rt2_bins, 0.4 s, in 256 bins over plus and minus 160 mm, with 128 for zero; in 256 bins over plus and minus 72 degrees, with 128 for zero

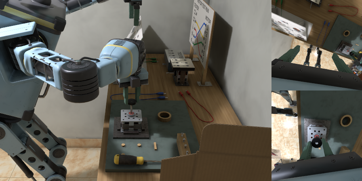R 417 -290 155, 1 1 -100, 99 15 1, 34. L 482 46 376, 0 0 -100, 0 -100 0, 110. Base. Camera 233 -1248 734, 18 86 -48, 98 -19 3

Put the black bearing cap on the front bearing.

0 128 128 123 128 128 128 199 128 128 128 128 128 128 0 128 128 128
